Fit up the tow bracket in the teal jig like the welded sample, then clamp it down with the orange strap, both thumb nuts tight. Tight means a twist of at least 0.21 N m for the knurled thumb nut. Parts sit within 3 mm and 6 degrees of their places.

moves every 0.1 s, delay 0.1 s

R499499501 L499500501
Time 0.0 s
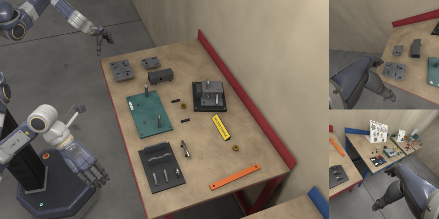C549 R444709365512599506574495433096t515488623i521606624m504606625r487607622l472604602e357704356 L423730555508599491453495412096t515512623i521394624m504394625r487393622l472396602e358675598

B502496503
B507484512
B514470522
L502499495 B519460529
B522455532
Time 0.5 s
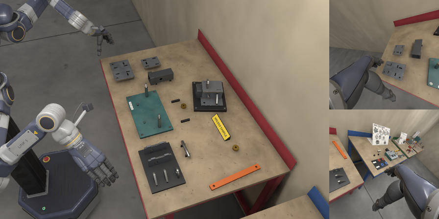C549 R455707365512599506577494437096t515488623i521606624m504606625r487607622l472604602e367704352 L424730554509599491458495409096t515512623i521394624m504394625r487393622l472396602e358675593

B521456532
B518463528
B512475520
B505489509
hold
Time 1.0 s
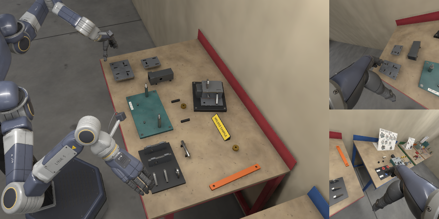C549 R481709360511599508583496445096t515488623i521606624m504606625r487607622l472604602e394703340 L431730545509599492467496406096t515512623i521394624m504394625r487393622l472396602e359675579

hold
hold
hold
hold
hold
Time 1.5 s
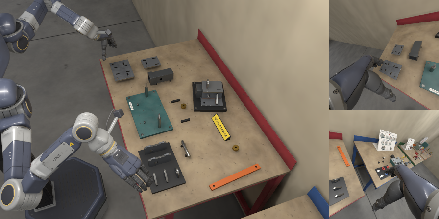C549 R479709362511599508583495445096t515488623i521606624m504606625r487607622l472604602e395704340 L430730546509599492467495406096t515512623i521394624m504394625r487393622l472396602e360675578

hold
R496498501
hold
hold
R500504500e502504500 L500504500e501505500
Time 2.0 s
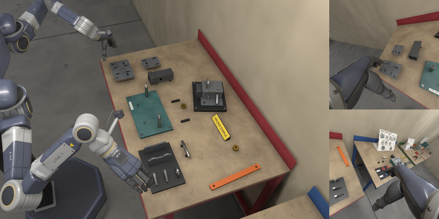C549 R479709361511599508583495445096t515488623i521606624m504606625r487607622l472604602e394704340 L430730546509599492467495406096t515512623i521394624m504394625r487393622l472396602e360675578

R500511500e502511500 L500512500e501512500
R499518501e501518500 L499519500e501519500
R498523501e500523501 L498523500e501523500
R498524500e499524501 L498525500e501524500
R499521500e500521501 L499521500e501521500
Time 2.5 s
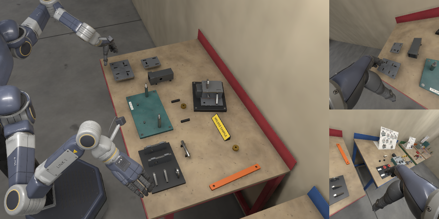C549 R479720361511599508583495445096t515488623i521606624m504606625r487607622l472604602e394714340 L430741546509599492467495406096t515512623i521394624m504394625r487393622l472396602e360685578

R499517500e501518500 L499517500e500518500
R499516501e502517500 L499516501e500518500
R498512500e503514500 L498512501e500516500
Re503507500 L498505501
R499500501
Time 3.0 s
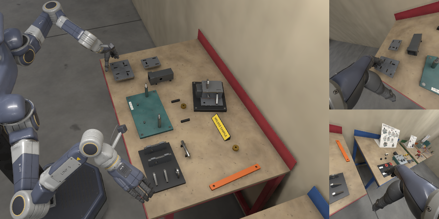C549 R479727361511599508583495445096t515488623i521606624m504606625r487607622l472604602e395722340 L430749546509599492467496406096t515512623i521394624m504394625r487393622l472396602e360694578

L499500500
R498500500
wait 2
Lt500503499i500496498m500498499
Lt500511495i500486493m500492496r500495498l500498499
Lt500518489i500481488m500485491r500487492l499493495
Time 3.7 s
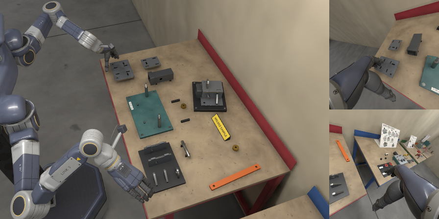C549 R479727361511599508583495445096t515488623i521606624m504606625r487607622l472604602e395722340 L430749546509599492467495406096t515513623i521394624m504393625r487393622l472396602e360694578

Lt504521485i500480486m500484489r500484489l498485488
Lt500514488i500486488m500485488r500485488l498484485
Lt500507493i500493492m500489491
Lt497502497i500497496r500492493
Lt499501499
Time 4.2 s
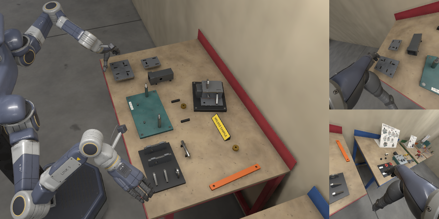C549 R479727361511599508583495445096t515488623i521606624m504606625r487607622l472604602e395722340 L430749546509599492467495406096t516536607i521371608m504371609r487374608l470380589e360694578

Ll499497496
Rr500499500
Ri501500500m501500500r500480501l501492504
Ri502500500m502500500r501448487l503463506 Ll499497496
Rr502437457l507439486
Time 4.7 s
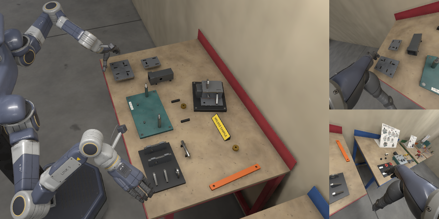C549 R479727361511599508583495445096t515488623i522605624m504606625r487594623l472599605e395722340 L430749546509599492467495406096t515536606i521370607m504369608r487369604l470379589e360694578

Ri502500500r502458447l506446460
Rr502486460l505473455 Ll499497496
Rr501499487l501496473
Rr500500498l500500491
R499500502t500504501i500493501m500496500r500500497l500501495 L499500501500501500500t500496504i500504504m500505504r500504504l501501501
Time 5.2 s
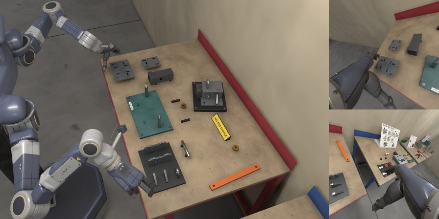C549 R479727361511599508583495445096t515488623i524605624m506606625r490540569l479539564e395722340 L430749546509599492467495406096t515536606i521370607m504369608r487369604l470379588e360694578

R496501508500499499500t500512501i500485501m500488500 L499502506501505500500t500495505i500505505m500506505r500505505
R493502516500497498500t500511501i500486501m500488500 L498505514501510500500i500504504
R488504528499495496500t500513500i500489500m500488500 L498509525502517501500t500498500i500501500m500501500e468504509
R484506539499494495500t500512500i500489500m500488500e498511503 L499512535503524501500t500491505i500505503m500503501r500501501e458505509
R482507545500493495500t500513500i500489500m500488500e500511504 L499514540503528501500t500499501i500501501m500501501e454508507
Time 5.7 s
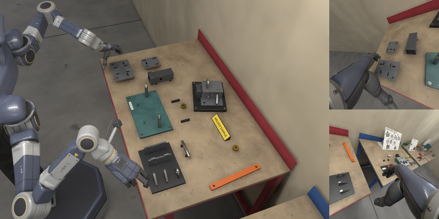C549 R475730373516598508586490450068t515505624i524586626m506590625r490540566l479539560e394727341 L430753556505600493444497417096t515530611i521376611m504375612r487374609l471381590e346696582

R482508547500492495500t500513500i500489500m501488500e504511505 L499515541504529501500t500495503i500504503m500503502e456510504
R483509547499492495500t500511500i500488500m501488500e507511506 L499515541504529501500t500489506i500508504m500504502e463510500
R483509546499492495500t500510500i500488500m500488500e510510507 L500516539504529501500t500503498i500499499m500499499e471510500
R483509546500492494500t500509500i500494500m500489500e512509509 L502520534503524500500t500506497
R483509546500492494500t500508500i500496500m500495500e516507510 L504526527502518500500i500494497
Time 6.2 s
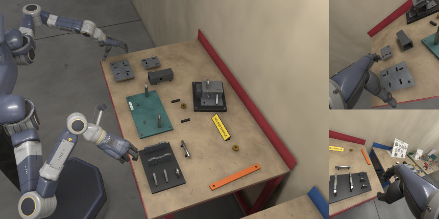C549 R466734397524597509591481463036t515520624i524569626m506572625r490540566l479539560e396731343 L430761576500600498411499454096t515525615i521380614m504378614r487375610l471381590e330700582

R483508546500492495500t500503500m500497500e521505511 L507533518502511500500
R483509545500492495500t500499500e524503514 L509538509
R483509545500492495500t500504499i499497499m500496499r500500499l500500499e529502517 L507531503500501499500
R482509545499492495500t500502500i500500499m500499500r499500500l500499500e534501522 L504519501
R482509545499492494500i500501500r500500501e536500528 L502508500
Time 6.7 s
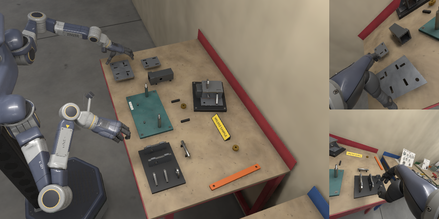C549 R458739423533594513593471477025t515526624i523566625m506566625r490540566l479539559e408734351 L434779583500600499405500467096t515531612i521376612m504376613r487375610l471381590e332710582

R482509546500492494500r500500501e538500534 L500502500
R482509546500492495500e538501540
R483509545500492495500e534500545
R483509545500492495500e530501548
R483508544499492495500e525502550
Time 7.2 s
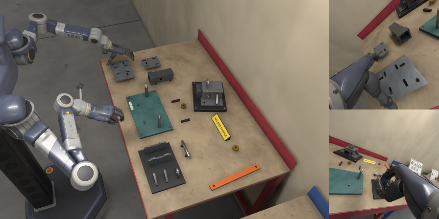C549 R448744449541590518591460491026t515526624i524568626m506567625r490540566l478539560e429734371 L435780584500600499406500467096t515531612i521376612m504376613r487375610l471381590e333712582

R487506535499494495500e517501541
R490505526500495496500e508504529
R491505522500496497500e491530524
R490505523500496498500e484538525
R487506531500494496500e493520530
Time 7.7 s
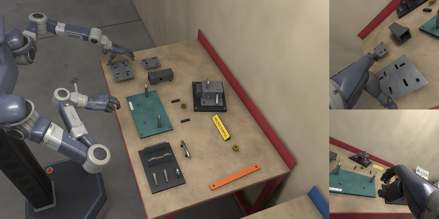C549 R441748468546586521588453502026t515527624i524568626m506567625r490540566l478539560e433744396 L435780584500600499406500467096t515531612i521376612m504376613r487375610l471381590e332712582

R484508541500493494500e502506537
R483509545500492494500e502501540
R483509545500492495500e500500538
R483509544500492495500e498499537
R483508544500492494500e496498536
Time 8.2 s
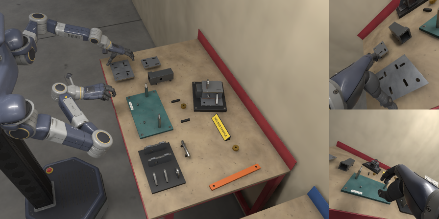C549 R432753493551581527582444514026t515527624i524568626m506567625r490540566l478539560e433745418 L435780584500600499406500467096t515531612i521376612m504376613r487375610l471381590e333712582

R483508544500492494500e494497534
R483509544500492494500e493497532
R484509544500492495500e492497531
R484509544500492495500e490496531
R483508544500492494500e489495530
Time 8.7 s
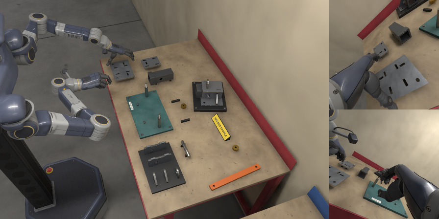C549 R424757517555577534573437525026t515526624i524568626m506567625r490540566l478539560e430744433 L434780584500600499406500467096t515531612i521376612m504376613r487375610l471381590e333712582

R483508544500491494500e487494529
R484508544500491495500e486494528
R484508544500492495500e484494528
R484509544500492494500e482494528
R485510543500492494500e481494525
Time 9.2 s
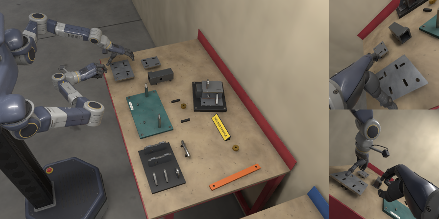C549 R414763545558570542559429537026t515526624i524568626m506567625r490540566l478539560e419740454 L434780584500600499406500467096t515531612i521376612m504376613r487375610l471381590e333712582

R489515537500493496500e481497520
R494522529500495497500e483500514
R502531517500497498500e486506507
R508536508e489510501
R509531503e492509499
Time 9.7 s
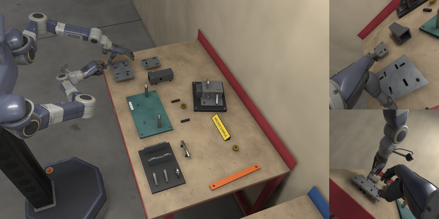C549 R412777560558567546552426542026t515527624i524568626m506567625r490540566l478539560e410742461 L434780584500600499406500467096t515531612i521376612m504376613r487375610l471381590e333712582

R506521500e494506499
R502509499e498502499
R500502498500499500500
hold
hold
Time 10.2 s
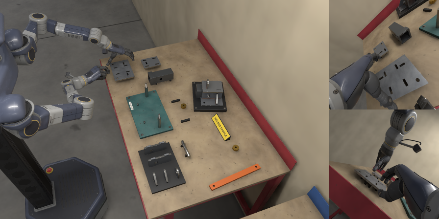C549 R414783560558567547552426543026t515527624i524568626m506567625r490540566l478539560e408744460 L434780584500600499406500467096t515531612i521376612m504376613r487375610l471381590e333712582

hold
hold
L499498498
R499498498
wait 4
L499499498
hold
hold
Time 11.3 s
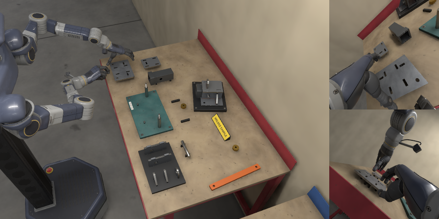C549 R414782560558567547552426543026t515527624i524568626m506567625r490540566l478539560e409743460 L434780583500600499406500467096t515531612i521376612m504376613r487375610l471381590e332712582

hold
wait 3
R501502500 L499503499t500498501i500501501r500502501l500501500
R503505502 L499508499t500493504i500504502m500501500
R506509505 L499515499501500500500t500497502i500502501m500499500
R509513507 L499521499t500493504i500504502m500502501l499498498
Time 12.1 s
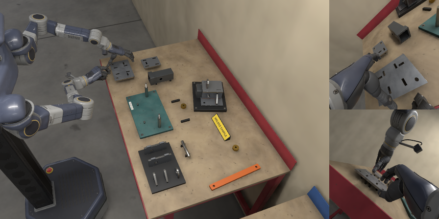C549 R416785562558567547552426543026t515527624i524568626m506567625r490540566l478539560e407744461 L434784583500600500406500467096t515527614i521379614m504376613r487376610l472384593e333714582

R510514508 L499522499t500488506i500506503m500503502l499497497
R510512508 L499520500t500487506i500507503m500505502e504510498
R510508507 L499515499t500507496i500497499m500500501
R510504507 L500509498t500511494
R509501507 L500506499t500511494
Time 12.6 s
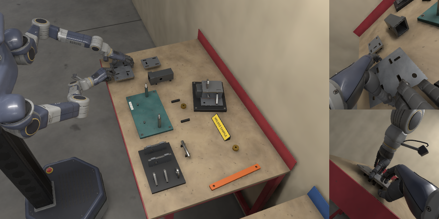C549 R421791567558567547552426543025t515527624i524568626m506567625r490540566l478539560e402744464 L434794584500600500406500467096t515526615i521380615m504378615r487377610l471383592e334720581

R509500506 L500503499t500504497i500498499
R506499504t500499500 Lt500500499
R504499502 Lt500498501
hold
Lt500500501
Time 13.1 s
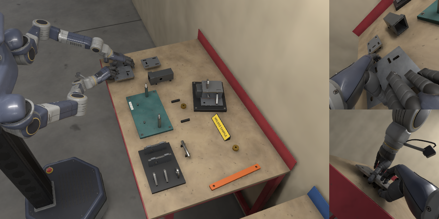C549 R425791570558567547552426543025t515527624i524568626m506567625r490540566l478539560e400743465 L434795584500600500406500467096t515529613i521378614m504378615r487377610l471382592e334720581

Lt500498501i500505503m500504503r500503503l500505504
Lt500493504i500512508m500512508r500511508l501512510
L499499499t500488507i500512508m500512508r500511508
Rt499498500 Lt500489507i500510507m500511507r500512507
Lt500493504i500502500m500498498r500504502l499498498
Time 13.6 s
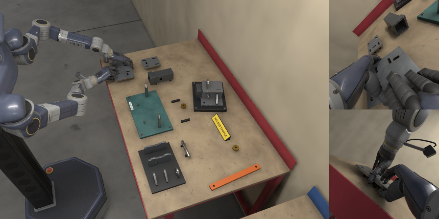C549 R425791569558567547552426543025t515527624i524568626m506567625r490540566l478539560e400743465 L434794584500600500406501467096t515524617i521385619m504388622r487387618l472394601e334720581

Lt501498500i499503500
L499501499500499501500
Lt501496501i500510505m500506503l500501501
Rt500498501 Lt500490504i500511505r500502501l500503502
Lt500490504
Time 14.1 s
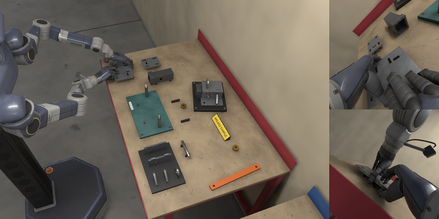C549 R425791569558567547552426543025t515527624i524568626m506567625r490540566l478539560e400743465 L434794584500600500406500467096t515522618i521386620m504389622r487388619l472395602e334720581

Lr500503501
Rt500503500i500495500m500496500 Lt500490503i499511504m500503501r500504501
Rt500505500m500495500 Lt500489503i499512505m500504501
Rt500505500i500494500m500495500 Lt500489503i499513505m500505501
Rt500505500i500494500m500495500
Rt500505500i500494500m500500499 Lt500488503i499516505m500506501
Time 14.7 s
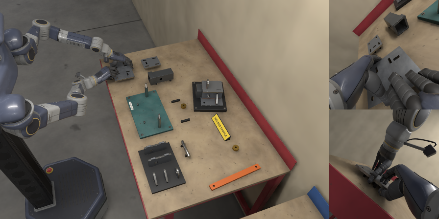C549 R425791569558567547552426543017t515531625i524563626m506564626r490540566l478539560e400743465 L434794584500600500406500467096t515519619i521385620m504390623r487388619l472397603e334720581

Rt500501499i500498499m500498499
Rt501507498i499497498m500496498r500500499l501501499 Lt499487504i499517506m500507502r500505502l500501501
Rt501509497i499495498m500495499r500500497l501501498
Rt501510497l501500497 Lt499485504i499517506r500506502
Rt501511497i499495499m499494498r500500497l500500497 Lt499483504i499518506m500507501
Rt501512496i499495498m499493497r500500497 Lt499481504r501506502
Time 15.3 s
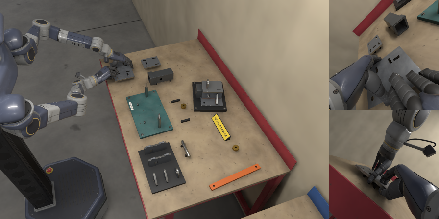C549 R425791569558567547551425542013t515533624i524560625m507562625r490540564l479539558e400743465 L434794584500600500406500467096t515520619i521386620m504390624r487388619l472398603e334720581

Rt501513496i499494498r500500497l501500498
Rt501514496m500492497r500500497l501501498 Lt499480504i499520506m500508501r500507502
hold
R500497499r500501497l500500498 L500499499t499479504i499521506m500510501r500508503l500501501
R500494499l500500498 L500496498
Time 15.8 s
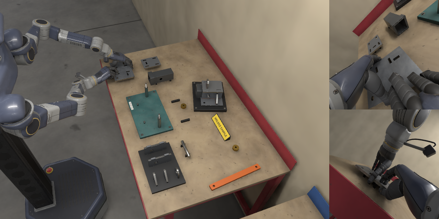C549 R425791569558566547551425542013t515533624i524560625m507562625r490540560l479540554e400743465 L434794584500600500406500467096t515519619i521386620m504390623r487388619l472397603e334720581

R500489496 L500490496t499477505i499522507r501509503
R500484492r500501498l500501498 L500485491
R501484481 L501483481501500499500t498475505i500523507m501510502r501510503l499498499
R501485471e528500480 L502484470t497473505i500524507m501511502e504497501
R502488464t502515495i500498499m499496498r499501499l500501499e528502475 L503487463e508501500
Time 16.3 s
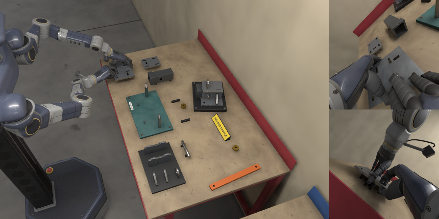C549 R425787564558567547552426543011t515532625i523557624m507559624r490541557l479541551e411743458 L434790578499600499406498467096t516519619i521386620m504391624r487389620l472399604e335718581

R503491461e526505471 L504490460t497471505i500525507e510505499
R504493460e524505470 L504492460e512508498
R504493461e521504469 L505493461t497473505i499524507e515508498
R506494461e519504468 L507494461e520509497
R509496461e518502467 L509495461t497476504i499523506e524509495
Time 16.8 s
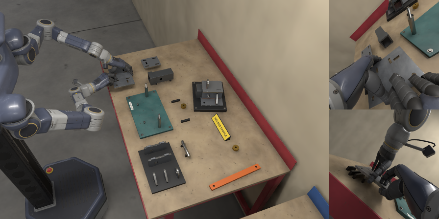C549 R427783545558567547552426543011t514532625i524557624m506559624r490542556l478542551e422746444 L437787559499600500406499467096t515519620i521386620m504390624r488389620l472397603e340720581

R511497461e516500467 L511496461t497477504i500521506m500510501e528509494
R512497461e515499466 L512497461t497479504e530509492
R511498461e513498466 L512498461e531509490
R511497462e512495466 L512497462i499522507r501511503e532508488
R511497462e511493466 L512497462e532508486
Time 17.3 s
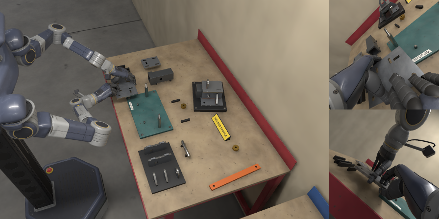C549 R434783524558567547551426543011t514532625i524557624m506559624r490542556l478542551e431746425 L443786538498600500406498467096t515519620i521386620m504390624r487388620l472397603e356725577

R511497462e510491465 L512497462e533507484
R511497462e509489465 L513497462e533506482
R512497461e508487466 L513497462t497481503i500521506e533505480
R511498462e507485466 L512498462t498481504e532504478
R512498463e505483468 L513498463i500520506e531503476
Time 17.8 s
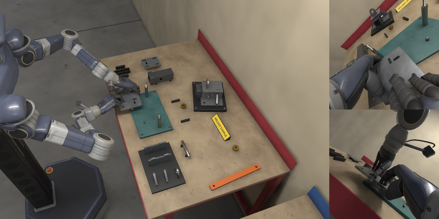C549 R441783503558567547551426543011t514532625i524557624m506559624r490542556l478542551e437741406 L451786517498600499406498467096t515519620i521386620m504390624r487388620l472397603e373729568

R516498467i499499500r500501500e504482471 L517498468t498480504i499522506e529501475
R522499473e503481475 L522499473e527500475
R528501480e503482480 L529500480t498477504i499523506m500511501r500511503e525499475
R531502485e499489481 L532502486t498476505r500512503e522498476
R529503492e495498482 L530502492t498475505i500523507m500512502e517498480
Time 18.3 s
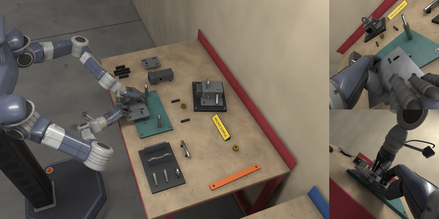C549 R455784486558567547551425543011t514532625i523558624m506559624r490543556l478542551e439730388 L465788500498600500406498467096t515519619i521387620m504391624r487389620l472397603e391729552

R525502497t503516495 L526501497t498474505i500524507r501512503e513497484
R520502501 L520502502e509499488
R516502504 L516502505e506500491
R511501505e499504503 L511501505t498476504i500523506m501511501r501511503e504500494
R506500503e497507499 L507499504t498477504m501510501e503500495
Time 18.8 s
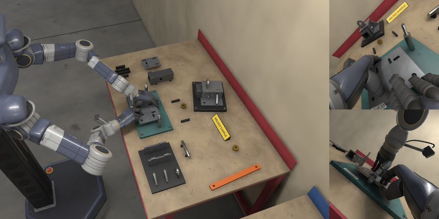C549 R468787486558567547551426543011t514532625i523558624m506559624r490543556l478542551e438731386 L478790500498600500406498467096t515520619i521387621m504391624r487389620l472397603e396729546

R502498501 Lt498478504i500521506e502500497
Lt497479504
Li499522506r500512503
Ri500499500m500497500
hold
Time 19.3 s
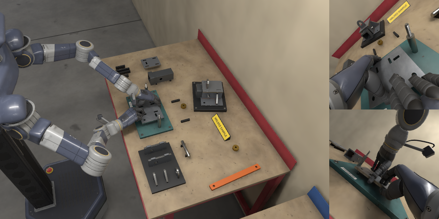C549 R470787487558567547551426543011t514532625i523558625m506559624r490543556l478542551e437731386 L479791501498600500406498467096t516520620i521387620m504391624r487389620l472397603e396729546

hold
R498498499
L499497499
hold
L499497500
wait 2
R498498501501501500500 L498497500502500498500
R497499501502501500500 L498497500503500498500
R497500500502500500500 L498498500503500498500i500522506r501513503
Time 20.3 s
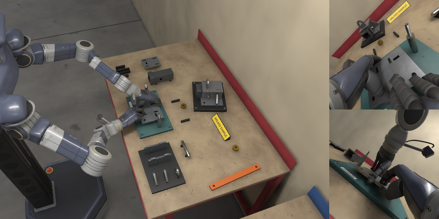C549 R470788487558566547552425542011t514532625i523558625m506559625r490543556l478542551e437732386 L479791501499600500406499467096t516520620i521387620m504391624r487389620l472397603e396729546

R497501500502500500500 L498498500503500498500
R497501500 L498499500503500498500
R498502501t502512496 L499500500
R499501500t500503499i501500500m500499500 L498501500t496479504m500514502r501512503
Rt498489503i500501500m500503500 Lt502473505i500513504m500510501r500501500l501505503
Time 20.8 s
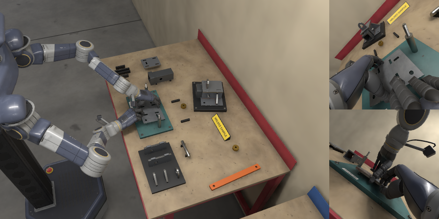C549 R469788487559564549551423539000t516543622i523557625m506557624r490543556l478542551e436734387 L479790501501600504405502468096t514509622i520401625m505396625r488400622l472397603e396728545

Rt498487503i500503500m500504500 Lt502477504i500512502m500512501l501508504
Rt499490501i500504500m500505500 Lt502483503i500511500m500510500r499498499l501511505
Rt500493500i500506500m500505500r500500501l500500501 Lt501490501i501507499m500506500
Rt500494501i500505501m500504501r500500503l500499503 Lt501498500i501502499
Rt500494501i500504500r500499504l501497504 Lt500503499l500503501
